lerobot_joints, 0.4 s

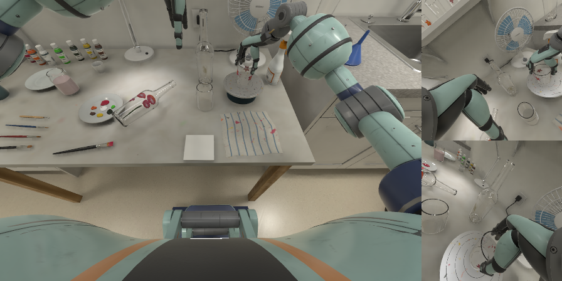R joints 67 24 -46 69 60 -74 -6, 709 -148 137, 0 0 -100, 81 59 0, 67, tips 15 10 125, 21 95 127, 4 88 125, -12 89 122. L joints 95 27 -70 98 61 -96 64, 596 76 301, 0 0 -100, -100 0 0, 96, tips 15 12 123, 21 -106 124, 4 -106 125, -13 -107 122. Torso joints 310. Camera 119 -1 492, 55 0 -83, -1 -100 0
{"right_j1.pos": 66.8, "right_j2.pos": 24.1, "right_j3.pos": -45.8, "right_j4.pos": 69.0, "right_j5.pos": 59.6, "right_j6.pos": -73.6, "right_j7.pos": -6.0, "right_grip.pos": 70, "right_thumb_x.pos": 15.5, "right_thumb_y.pos": 9.7, "right_thumb_z.pos": 124.8, "right_index_x.pos": 21.1, "right_index_y.pos": 95.3, "right_index_z.pos": 127.3, "right_middle_x.pos": 3.6, "right_middle_y.pos": 88.0, "right_middle_z.pos": 125.4, "right_ring_x.pos": -12.2, "right_ring_y.pos": 89.4, "right_ring_z.pos": 121.9, "left_j1.pos": 94.7, "left_j2.pos": 27.3, "left_j3.pos": -70.3, "left_j4.pos": 97.6, "left_j5.pos": 61.4, "left_j6.pos": -96.5, "left_j7.pos": 63.5, "left_grip.pos": 100, "left_thumb_x.pos": 15.0, "left_thumb_y.pos": 12.0, "left_thumb_z.pos": 123.1, "left_index_x.pos": 21.1, "left_index_y.pos": -105.6, "left_index_z.pos": 124.2, "left_middle_x.pos": 4.0, "left_middle_y.pos": -106.2, "left_middle_z.pos": 125.3, "left_ring_x.pos": -12.6, "left_ring_y.pos": -106.9, "left_ring_z.pos": 121.5, "t1.pos": 309.6}

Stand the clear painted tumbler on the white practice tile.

{"right_j1.pos": 66.9, "right_j2.pos": 25.5, "right_j3.pos": -45.5, "right_j4.pos": 76.3, "right_j5.pos": 59.2, "right_j6.pos": -77.4, "right_j7.pos": -0.9, "right_grip.pos": 54, "right_thumb_x.pos": 15.4, "right_thumb_y.pos": 24.3, "right_thumb_z.pos": 123.6, "right_index_x.pos": 20.2, "right_index_y.pos": 93.0, "right_index_z.pos": 128.1, "right_middle_x.pos": 3.9, "right_middle_y.pos": 79.3, "right_middle_z.pos": 124.5, "right_ring_x.pos": -12.2, "right_ring_y.pos": 89.0, "right_ring_z.pos": 121.9, "left_j1.pos": 94.7, "left_j2.pos": 27.3, "left_j3.pos": -70.2, "left_j4.pos": 97.7, "left_j5.pos": 61.5, "left_j6.pos": -96.5, "left_j7.pos": 63.6, "left_grip.pos": 100, "left_thumb_x.pos": 15.0, "left_thumb_y.pos": 12.0, "left_thumb_z.pos": 123.1, "left_index_x.pos": 21.1, "left_index_y.pos": -105.6, "left_index_z.pos": 124.2, "left_middle_x.pos": 4.0, "left_middle_y.pos": -106.2, "left_middle_z.pos": 125.3, "left_ring_x.pos": -12.6, "left_ring_y.pos": -106.9, "left_ring_z.pos": 121.5, "t1.pos": 309.6}
